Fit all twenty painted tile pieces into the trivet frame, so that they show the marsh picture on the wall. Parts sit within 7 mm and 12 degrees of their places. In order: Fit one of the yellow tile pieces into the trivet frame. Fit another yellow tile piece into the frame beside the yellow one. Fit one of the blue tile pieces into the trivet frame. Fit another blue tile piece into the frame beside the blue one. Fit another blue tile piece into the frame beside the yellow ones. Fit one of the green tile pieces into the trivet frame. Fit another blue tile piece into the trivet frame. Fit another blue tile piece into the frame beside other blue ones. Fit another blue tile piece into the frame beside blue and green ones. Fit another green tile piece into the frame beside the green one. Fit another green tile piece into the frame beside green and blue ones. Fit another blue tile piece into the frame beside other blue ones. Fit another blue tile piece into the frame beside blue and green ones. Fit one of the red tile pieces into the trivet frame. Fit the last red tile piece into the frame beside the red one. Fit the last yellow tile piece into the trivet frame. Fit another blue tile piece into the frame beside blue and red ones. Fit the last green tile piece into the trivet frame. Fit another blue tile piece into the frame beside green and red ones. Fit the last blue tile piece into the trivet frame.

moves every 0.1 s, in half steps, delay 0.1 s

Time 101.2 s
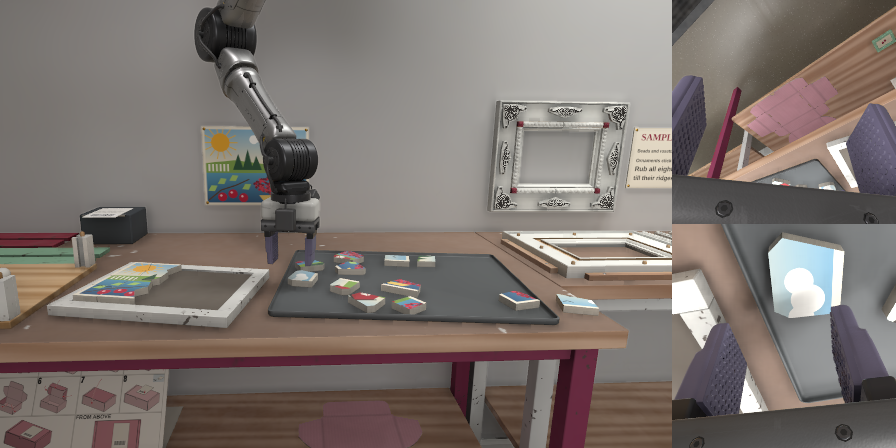C512 R482563447500600500599500484057e444460492 L436509317500600500430500572094e516466305

R518524507502510500500
R504514501
R500504500
hold
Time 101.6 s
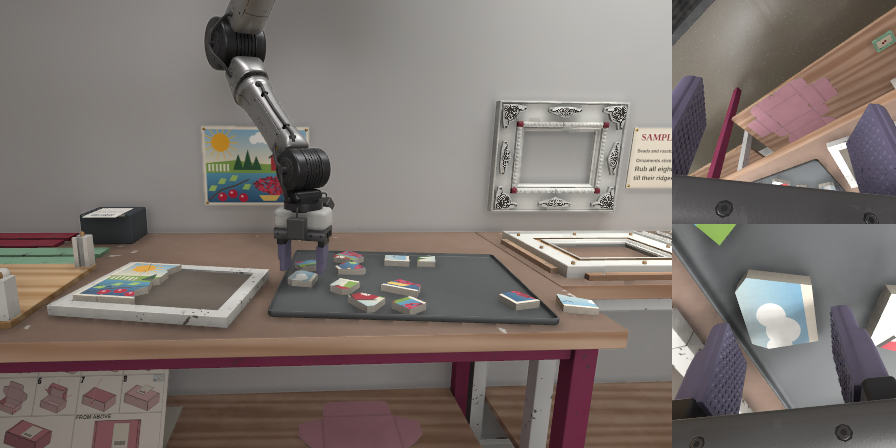C512 R486567448500600500597500477057e449463493 L436509317500600500430500572094e516466305

hold
R498504500
R496510503
R496514503
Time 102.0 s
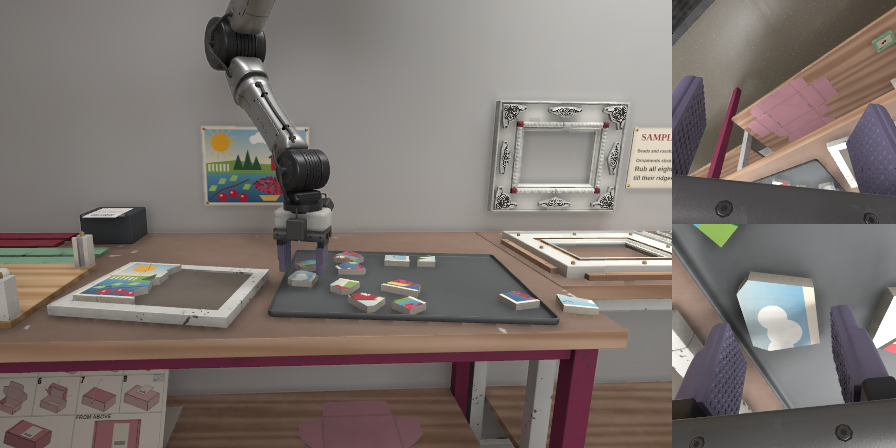C512 R486568449500600500597500478057e449463493 L436509317500600500430500572094e516466305

R498514500498498500500
R500512500
R500510500
R500506500
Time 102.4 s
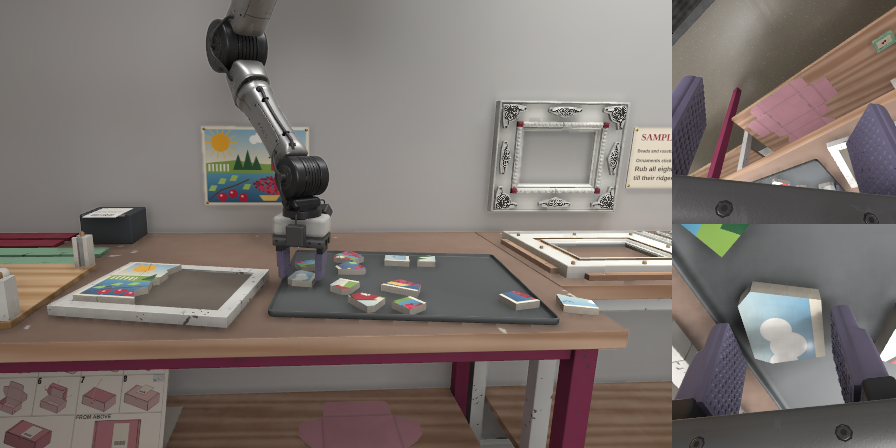C512 R486571449500600500598500479057e450464492 L436509317500600500430500572094e516466305

hold
hold
R500500500502500500487
hold
hold
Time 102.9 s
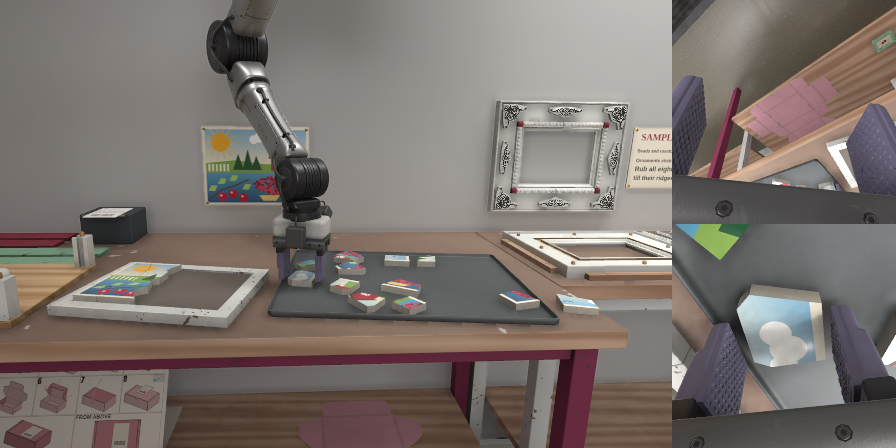C512 R486571449500600500598500479057e450465492 L436509317500600500430500572094e516466305

hold
hold
hold
hold
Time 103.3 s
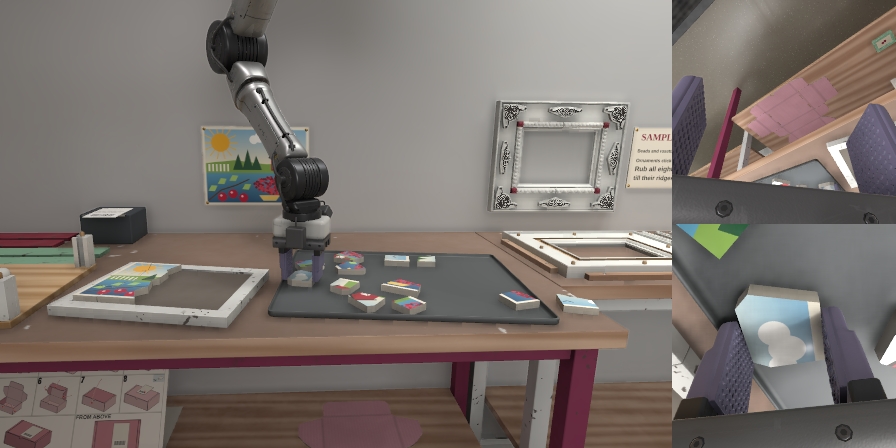C512 R486571449500600500598500479047e450465491 L436509317500600500430500572094e516466305

hold
R500494500e491496498
R500484500
R496474501500494500500
R492468502500484500500
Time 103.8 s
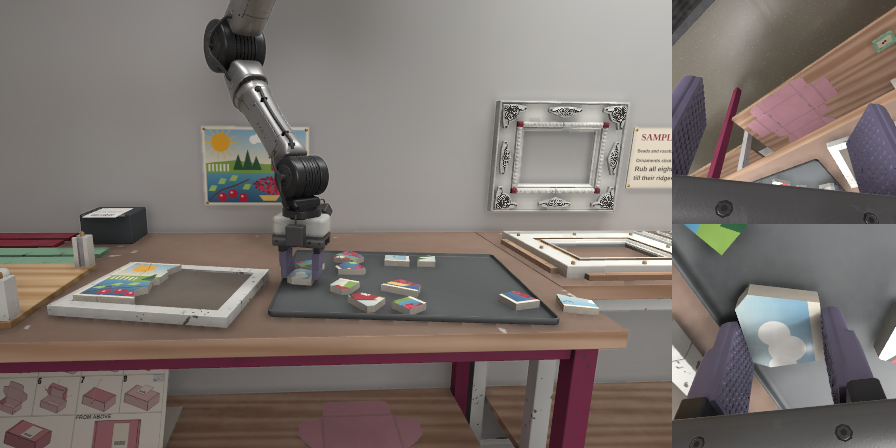C512 R485570449500600500598500478047e449464491 L436509317500600500430500572094e516466305

R476466501500472500500
R459468500500460500500
R441478502500448500500
R427490503500440500500
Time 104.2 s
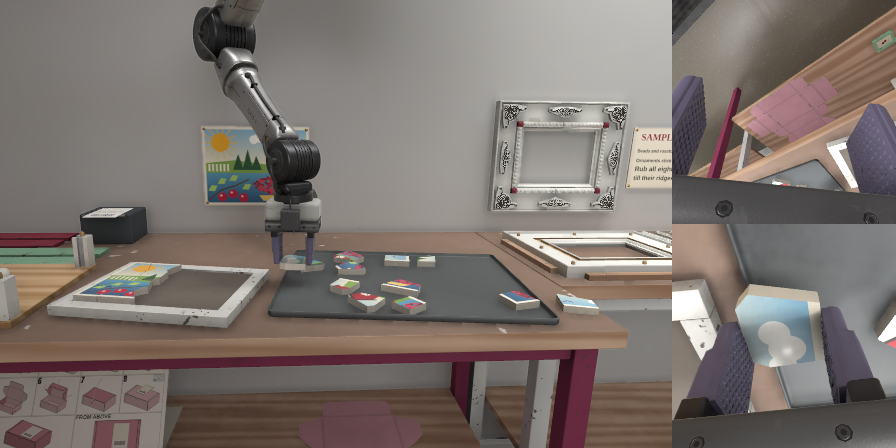C512 R481563449500600500600500499047e443458492 L436509317500600500430500572094e516466305

R419496504500438500500
R415500503500438500500
R415500503500438500500
R415500503500440500500
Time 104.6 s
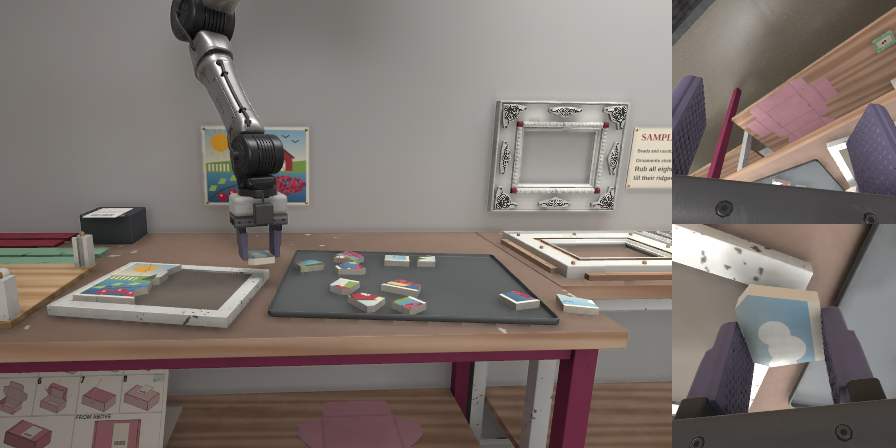C512 R463561450500600500590500543047e433451489 L436509317500600500430500572094e516466305

R419500502500440500500
R423500503500438500500
R431500502500438500500
R439502502500438500500e473482477
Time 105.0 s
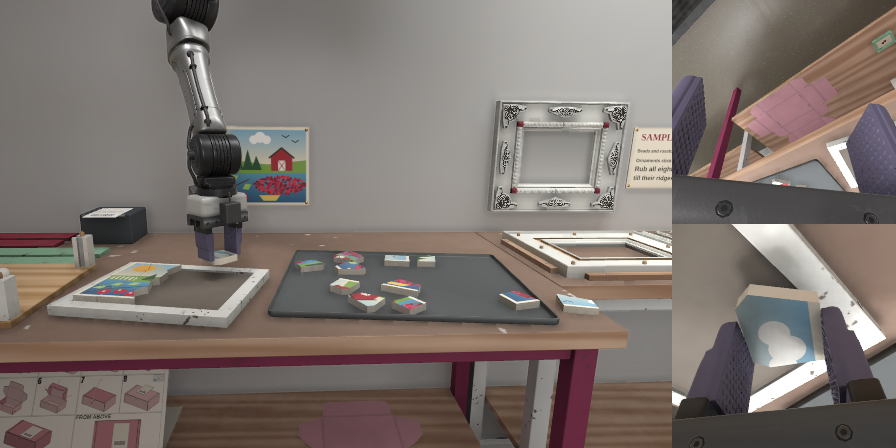C512 R446562450500600500561500579047e426444486 L436509317500600500430500572094e516466305

R451506502500444500500
R461510500500452500500
R480512502502466500500
R490512500500480500500
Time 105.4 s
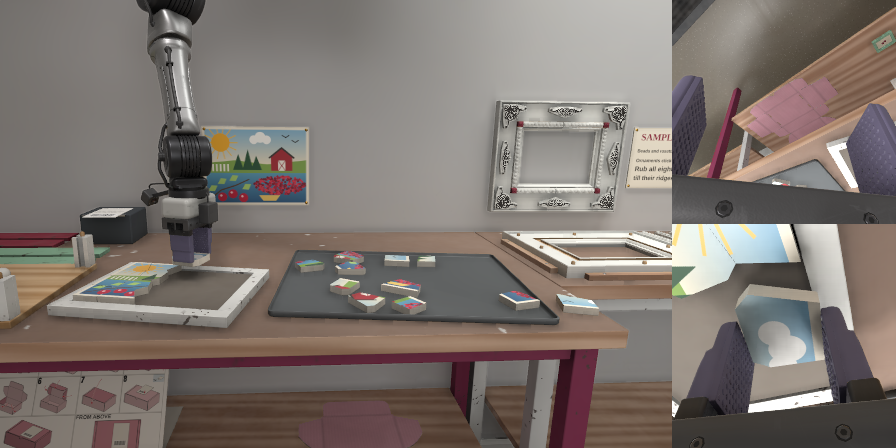C512 R434563450500600500523500597047e422442481 L436509317500600500430500572094e516466305

R498508500500490500500
hold
R500500500
hold
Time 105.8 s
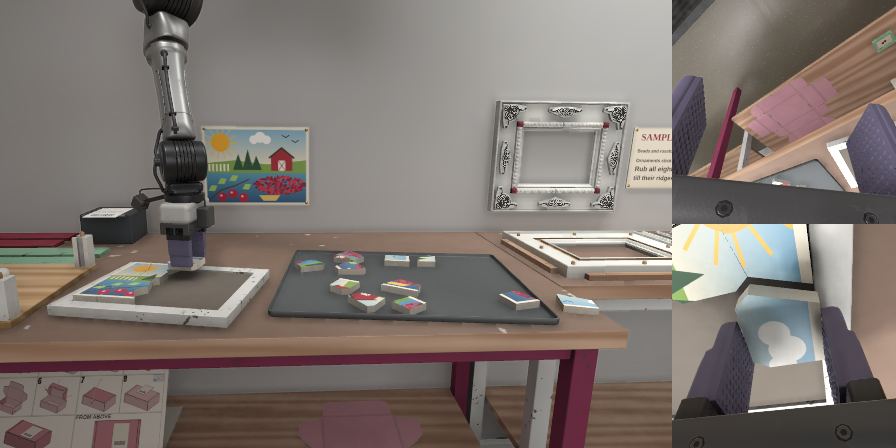C512 R433565450500600500514500599047e421443480 L436509317500600500430500572094e516466305

hold
R500504500
R500510500
R500512498
R498512498
R498512498
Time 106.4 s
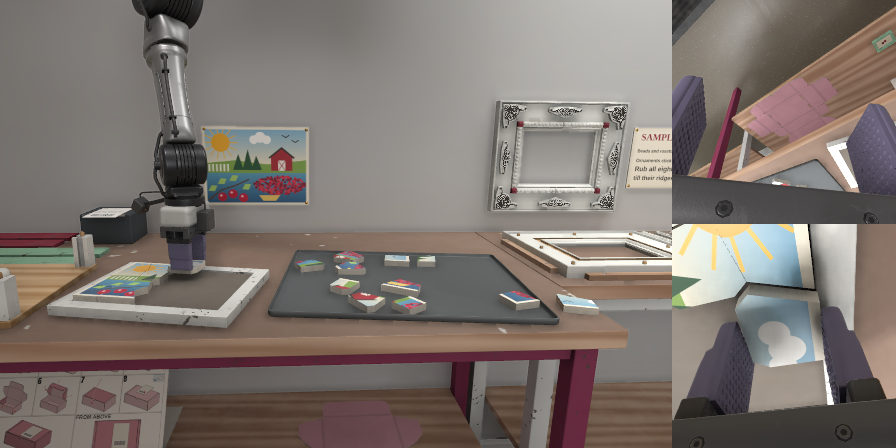C512 R433566450500600500514500599047e421445479 L436509317500600500430500572094e516466305

R500510498
hold
hold
R498500502
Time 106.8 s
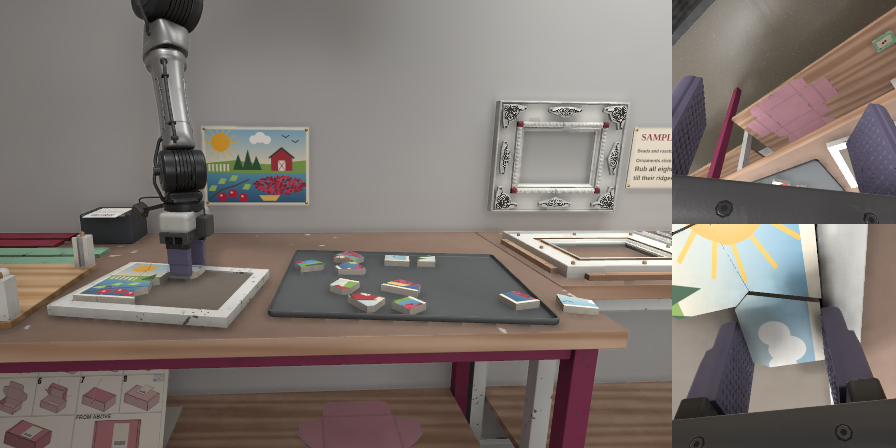C512 R433568450500600500514500599047e422446478 L436509317500600500430500572094e516466305

hold
R500500500500500500505
hold
hold
hold
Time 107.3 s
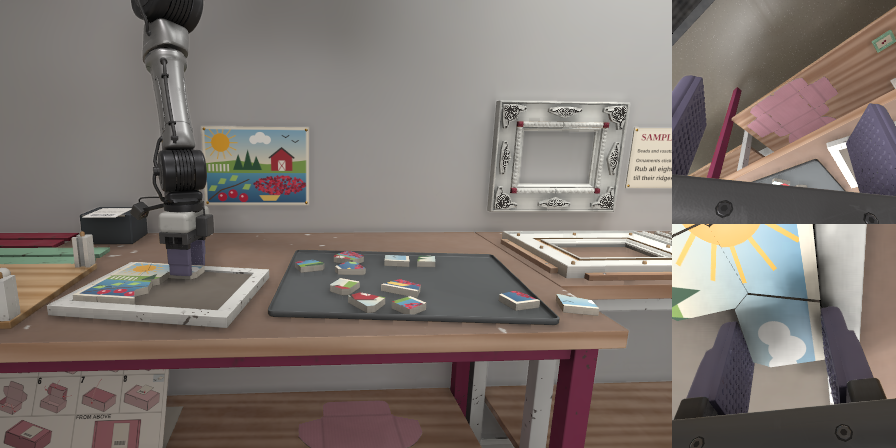C512 R433569450500600500514500599047e422446478 L436509317500600500430500572094e516466305

hold
hold
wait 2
R502486502
R511472504
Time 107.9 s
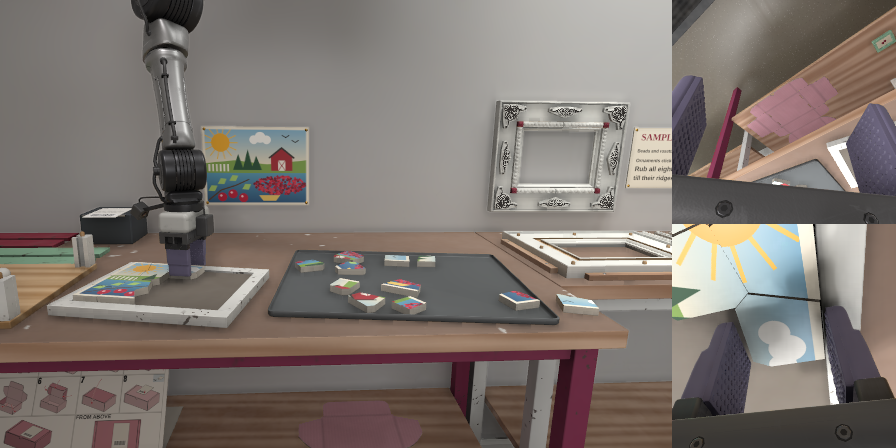C512 R433568450500600500514500599052e422446478 L436509317500600500430500572094e516466305

R533472510
R560478514500498500500
R588488521
R603496526500498500500
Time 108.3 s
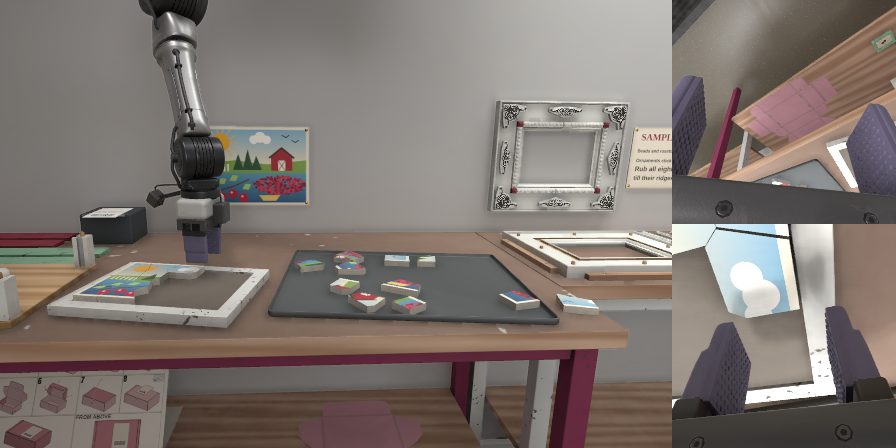C512 R442563453500600500513500599052e423443482 L436509317500600500430500572094e516466305

R614500528500498500500
R616500527500496500500
R616500529
R616500527500496500500
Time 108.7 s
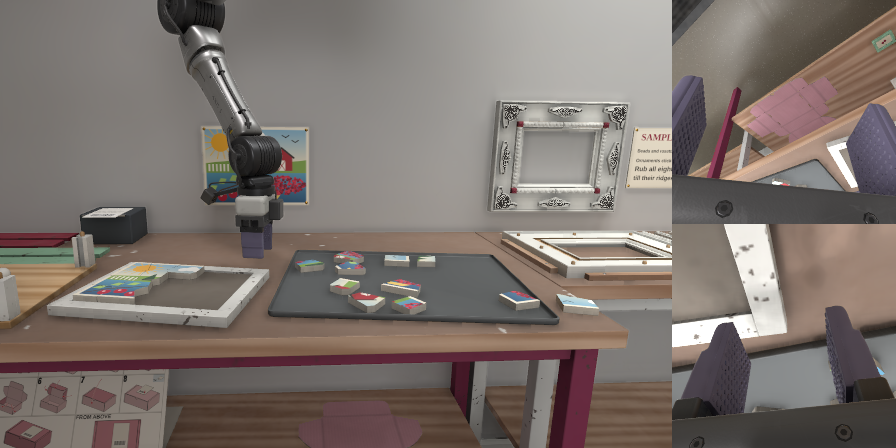C512 R467562459500600500511500599052e430448487 L436509317500600500430500572094e516466305

R616502529500496500500
R618502529500496500500e544544505
R616500529500496500500
R616500527
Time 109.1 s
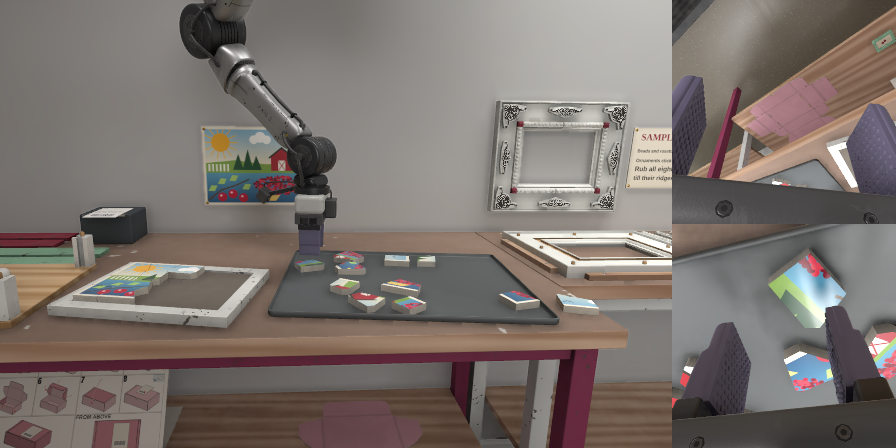C512 R492562465500600500508500600052e439457490 L436509317500600500430500572094e516466305

R616500529500496498500
R616500529
R616500529500496500500
R614500530e575544499
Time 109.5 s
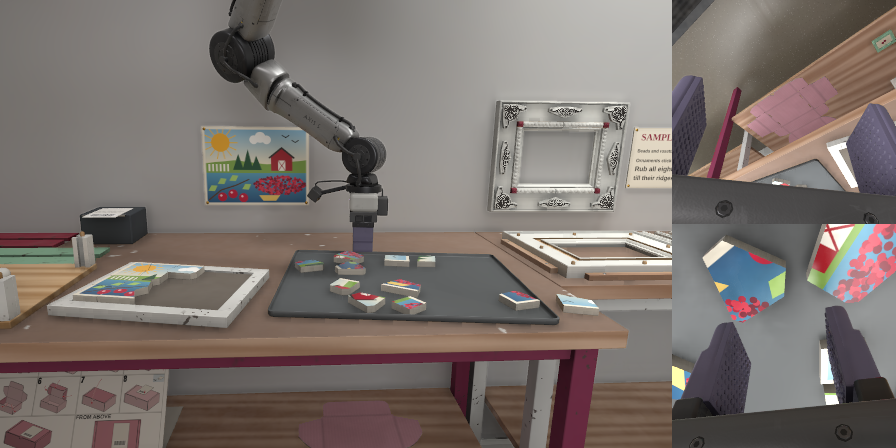C512 R518563472500600500506500600052e453467492 L436509317500600500430500572094e516466305

R612500528500496500500
R605500525500496500500
R588506523502496500500
R569514517
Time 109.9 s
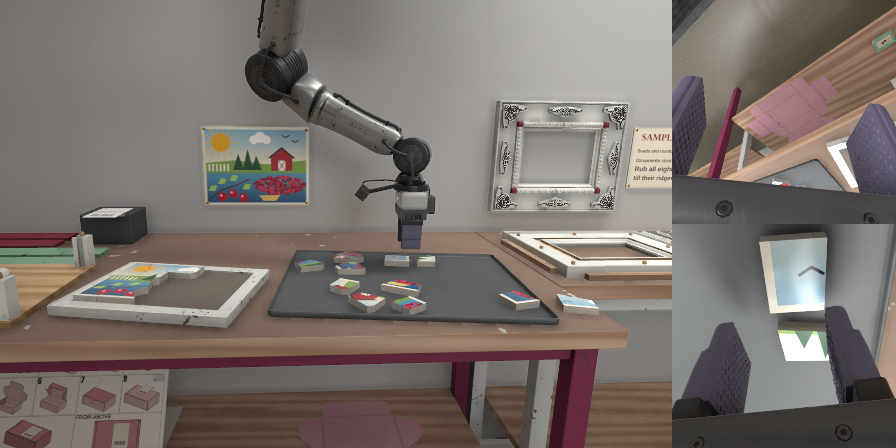C512 R542563478500600500503500600052e470475492 L436509317500600500430500572094e516466305

R541520510500498500500
R519522504
R505516503
R502506500
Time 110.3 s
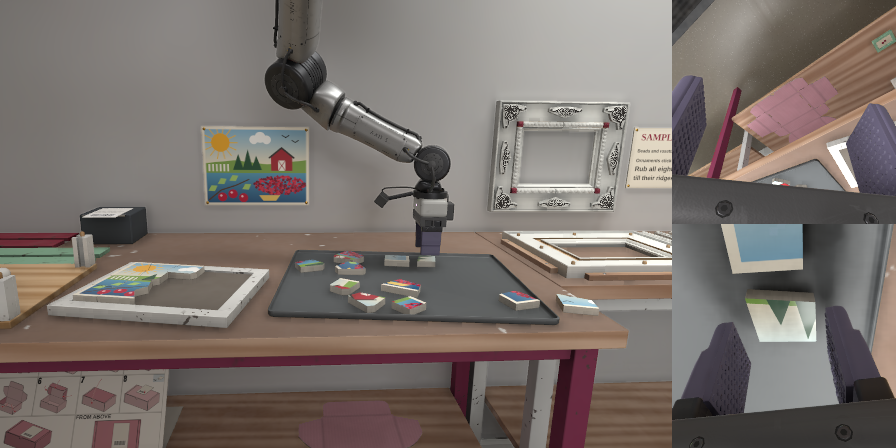C512 R550567480500600500501500600052e480479491 L436509317500600500430500572094e516466305

hold
hold
R498506500
R498510500
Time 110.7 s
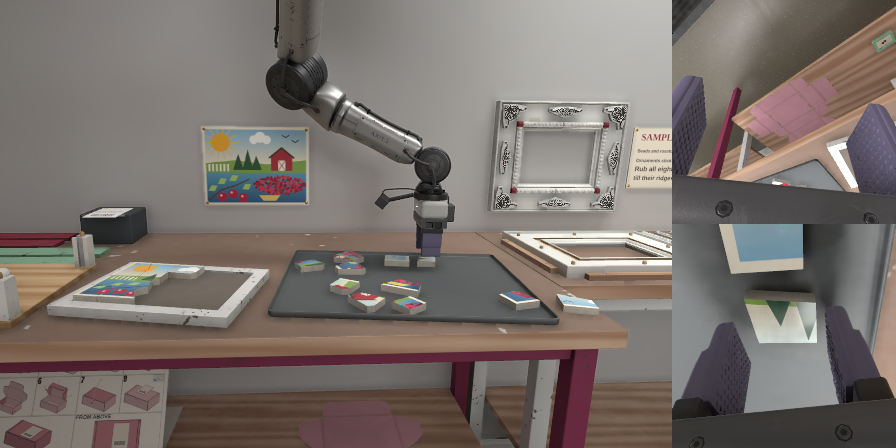C512 R550567480500600500501500600052e481479490 L436509317500600500430500572094e516466305

R498512500
R498514500
R500514500
R500512500
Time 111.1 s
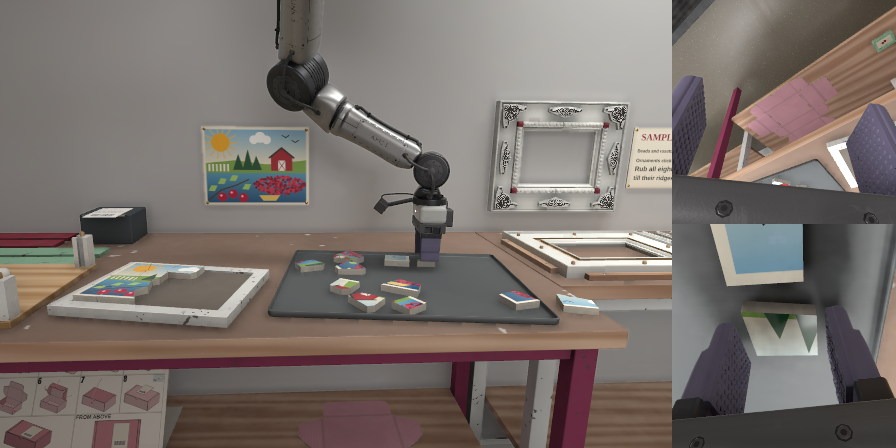C512 R549570480500600500501500600052e481480489 L436509317500600500430500572094e516466305

hold
hold
R500500500500500500489
hold
hold
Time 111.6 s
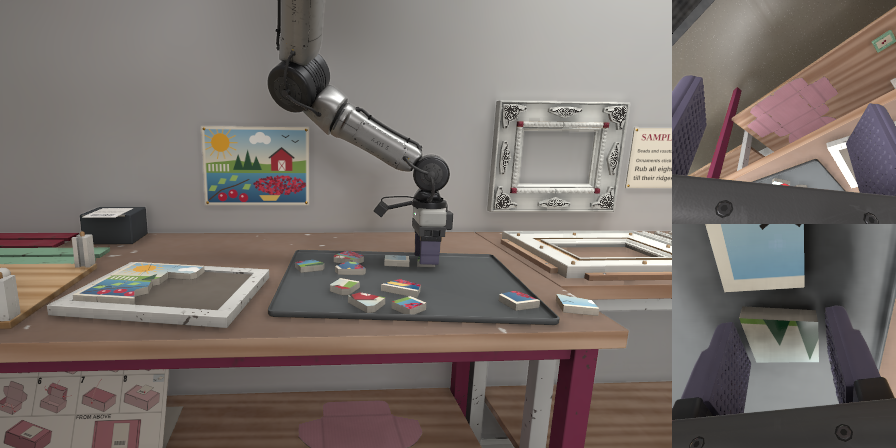C512 R549571480500600500501500600052e482480489 L436509317500600500430500572094e516466305

hold
hold
hold
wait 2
R500486500
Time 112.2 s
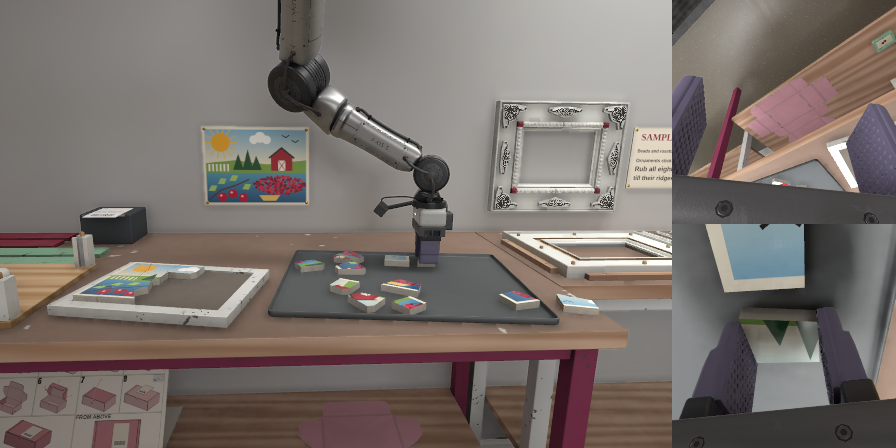C512 R549571480500600500501500600042e482480489 L436509317500600500430500572094e516466305

R498470498
R480458494500494500500
R456454486500488500500e444482507
R423468475500480500500e422480498
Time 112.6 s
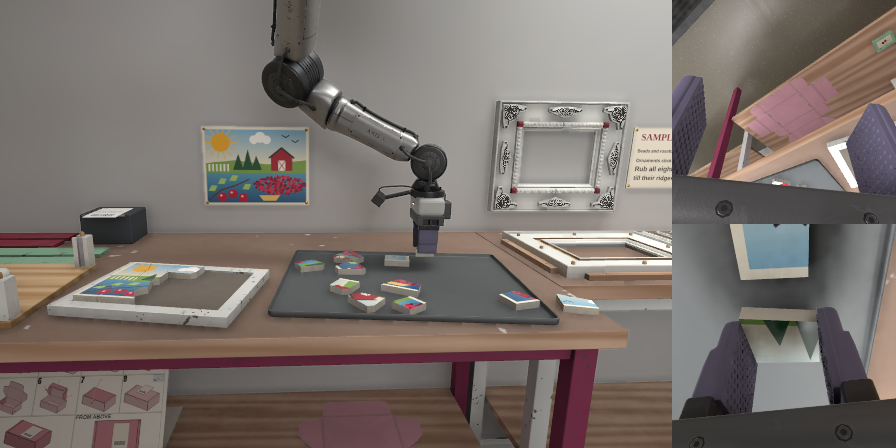C512 R547564479500600500498500600042e478478491 L436509317500600500430500572094e516466305

R397486466500470500500e408478490
R382498461500462500500e403474483
R379500459500458500500e404470479
R379500459500456500500e407464476
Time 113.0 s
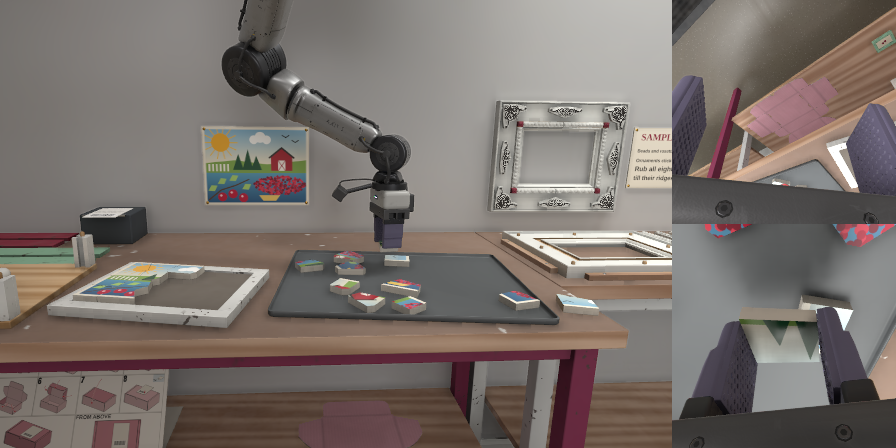C512 R524561472500600500475500597042e459473489 L436509317500600500430500572094e516466305

R379500459500454500500e413460475
R379500459500454500500e419456476
R379500459500456500500e426454476
R380500461500456500500e432452475
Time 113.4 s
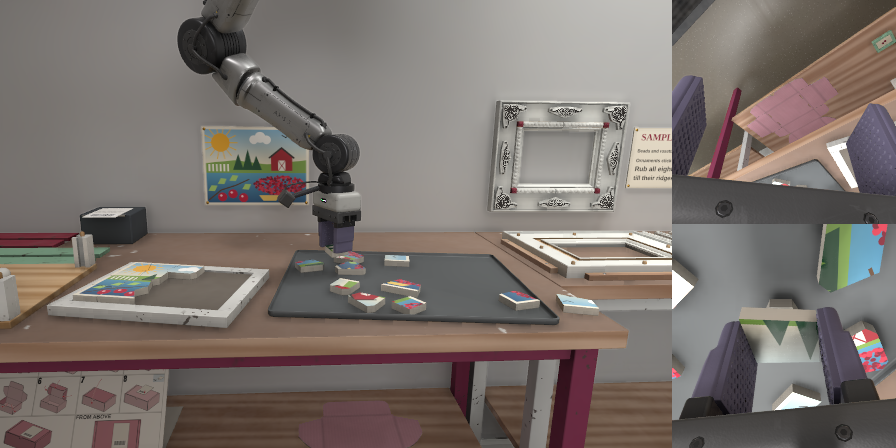C512 R498561462500600500443500582042e440464483 L436509317500600500430500572094e516466305

R379500459500454500500
R379502459498454500500
R379502459498456500500
R380500461500456500500e457456478
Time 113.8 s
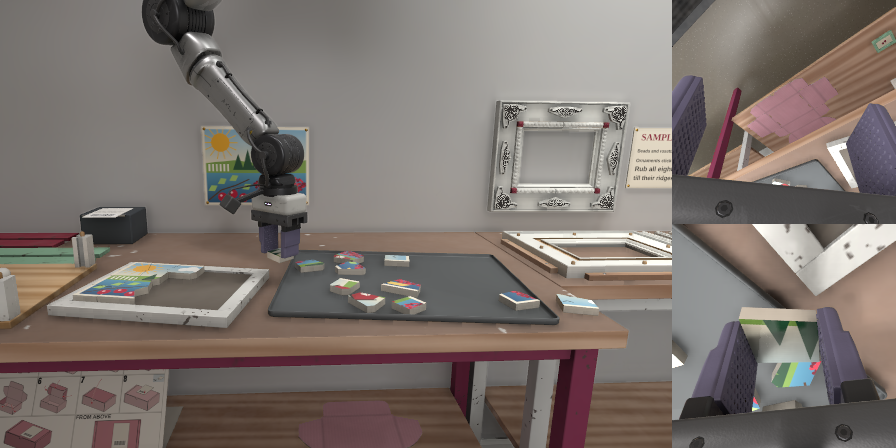C512 R471561453500600500419500558042e426454478 L436509317500600500430500572094e516466305

R379498459500454502500e463460481
R382500461500454502500e472466485
R388500464500456500500e478474484
R405502466500458500500e479482476
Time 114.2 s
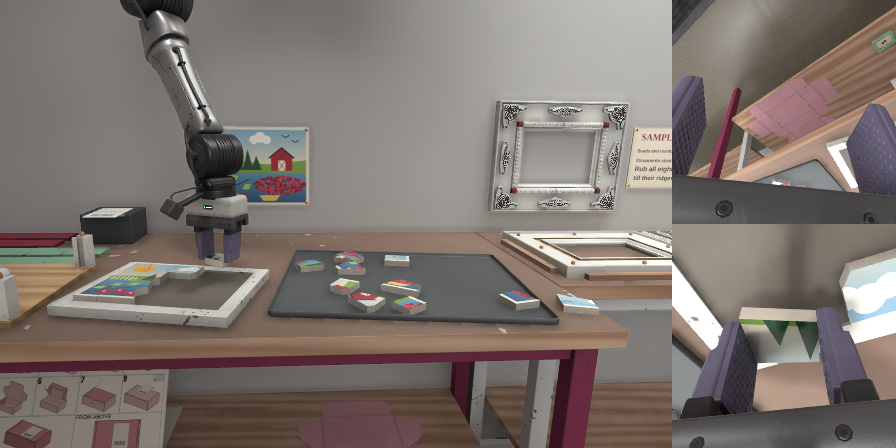C512 R445561445500600500404500528042e418445474 L436509317500600500430500572094e516466305

R423506473500464500500e482490473
R452514483500476500500e492502481
R474518493500484500500e497510486
R491512498
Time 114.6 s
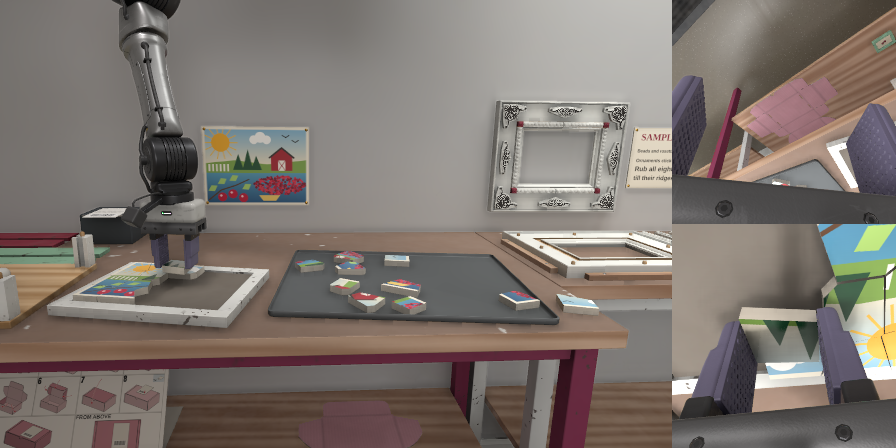C512 R431563439500600500400500506042e415442469 L436509317500600500430500572094e516465305

hold
R498500500
hold
hold
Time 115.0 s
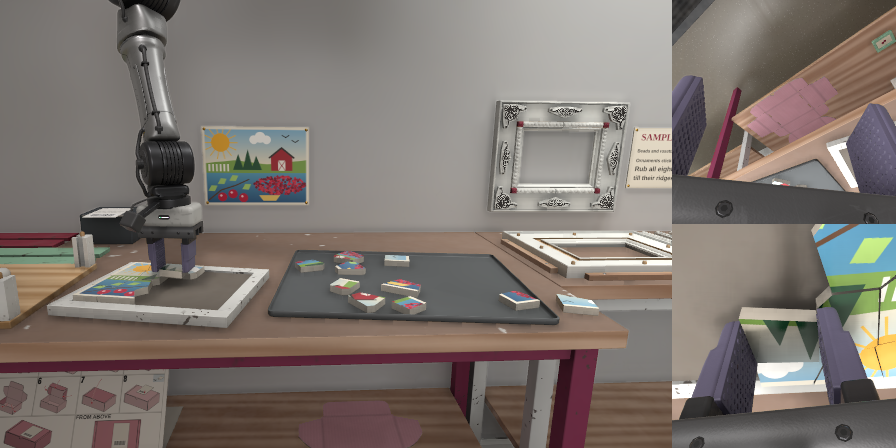C512 R430565439500600500400500504042e414443468 L436509317500600500430500572094e516466305

R502504500
R502508500
R500510500
R498510502
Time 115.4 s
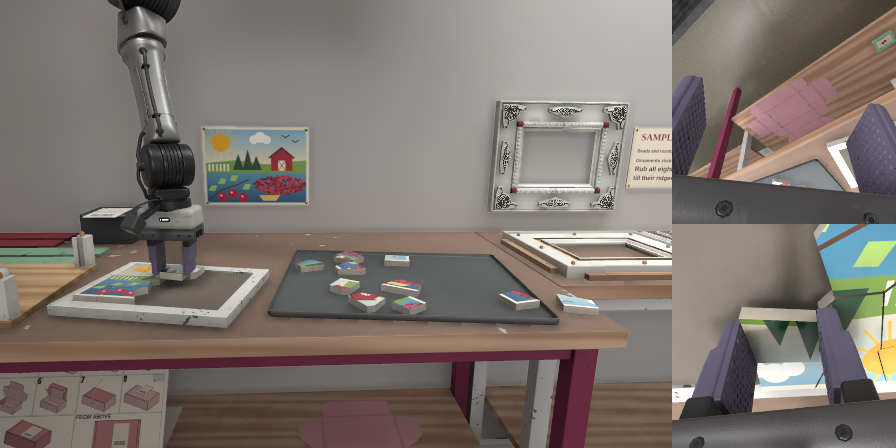C512 R430566439500600500400500504042e415444467 L436509317500600500430500572094e516466305

R498510502
R498508502
hold
hold
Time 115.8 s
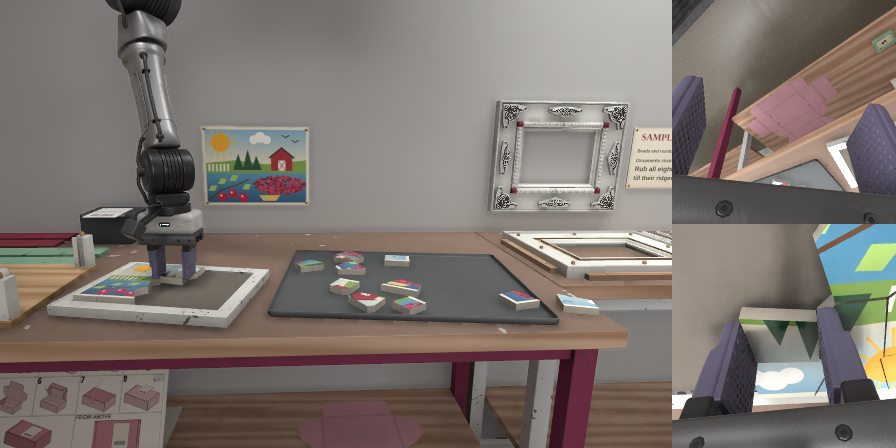C512 R430568440500600500400500504042e415446466 L436509317500600500430500572094e516466305

R500500500
hold
R500500500500500500505
hold
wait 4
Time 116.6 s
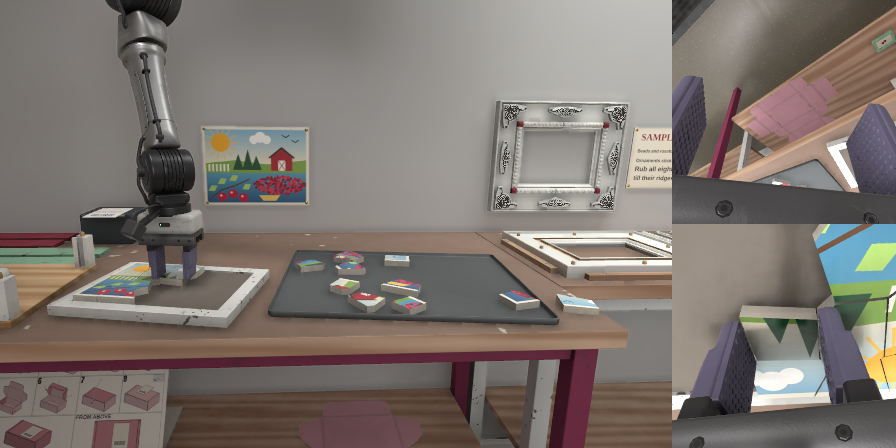C512 R430568440500600500400500504047e415446466 L436509317500600500430500572094e516466305

hold
hold
R504488501
R511476506500498500514
R530474516500494500500
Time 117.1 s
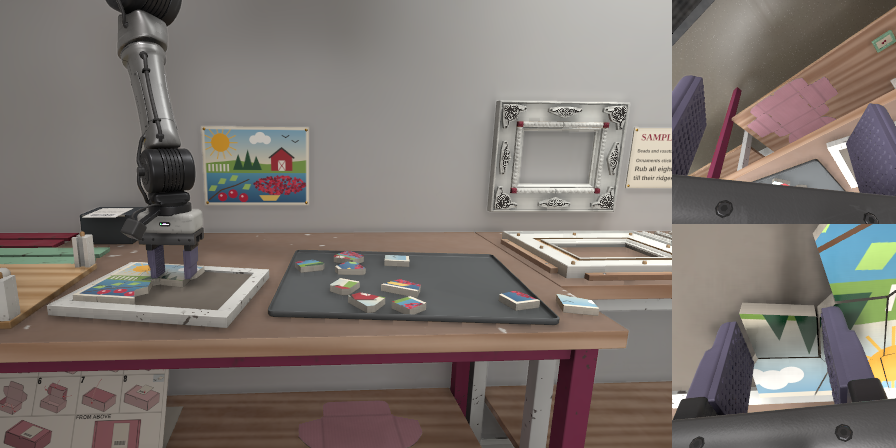C512 R430567440500600500400500504047e415445467 L436509317500600500430500572094e516466305

R552480526500490500500
R577490535500480500500
R591498545500470500500
R600500549500462500500
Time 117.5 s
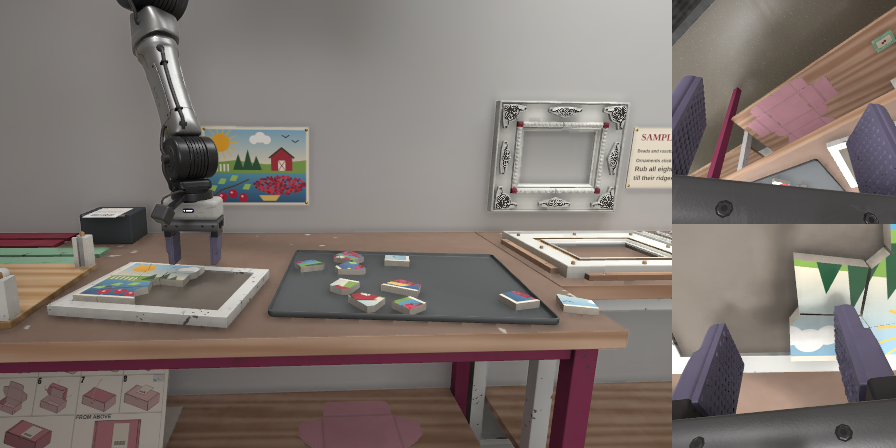C512 R441562445500600500400500495061e417443473 L436509317500600500430500572094e516466305

R602500551500456500500
R602500551500454500500
R602500551500454500500
R600500549500454500500
